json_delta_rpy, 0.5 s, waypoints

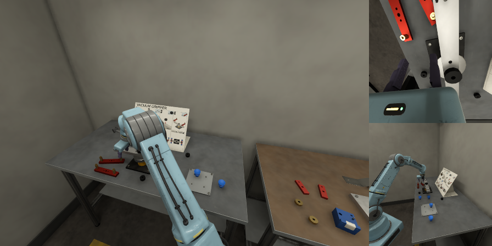R 707 1 134, 24 17 -96, 58 -82 0, 48. Base. Camera 11 129 664, 68 -54 -50, -62 -79 0

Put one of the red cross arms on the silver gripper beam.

{"arm": {"position": {"x": 9.3, "y": 79.3, "z": -66.7}, "rotation": {"roll": 11.2, "pitch": -15.6, "yaw": -1.3}}}
